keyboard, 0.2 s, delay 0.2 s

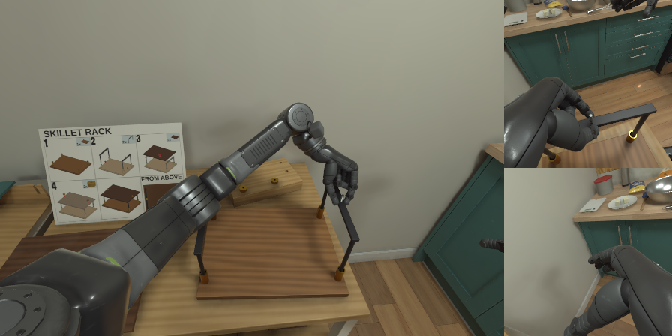R 450 350 252, -22 58 79, 96 0 27, 96, tips 15 -12 123, 21 106 124, 4 106 125, -13 107 122, -28 104 102. L 214 427 411, 5 85 -52, -100 0 -9, 3, tips 15 -34 124, 16 -59 126, 7 -45 62, -10 -43 56, -22 -42 51. Base. Head 30 38. Camera 1135, 0 62 78, 100 0 0

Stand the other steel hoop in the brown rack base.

L> f3 x3
